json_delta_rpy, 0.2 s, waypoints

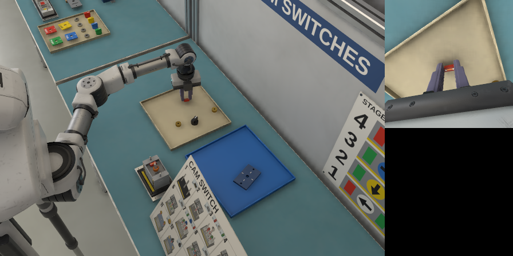R 749 376 27, 0 0 -100, 99 -12 0, 21. Base. Camera 402 -658 1153, 22 60 -77, 94 -34 0

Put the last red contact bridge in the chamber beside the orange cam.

{"arm": {"position": {"x": -23.2, "y": -34.1, "z": 50.0}, "grip": 0.16}, "base": {"forward": -0.2, "left": 0.3, "turn_left": 0.0}}
